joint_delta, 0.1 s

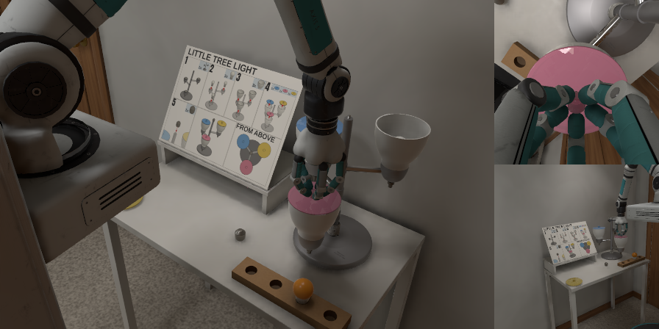R joints 22 46 107 0 27 84, 525 -191 237, 0 0 -100, -28 -96 0, 18, tips 0 -17 146, 16 -5 146, 10 14 147, -10 13 146, -16 -5 146. Torso joints 870. Base. Camera -235 -526 845, 69 46 -55, 56 -83 0

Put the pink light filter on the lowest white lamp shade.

R487455549507465492515t500493500i508497500m505507500r496506500l492497500
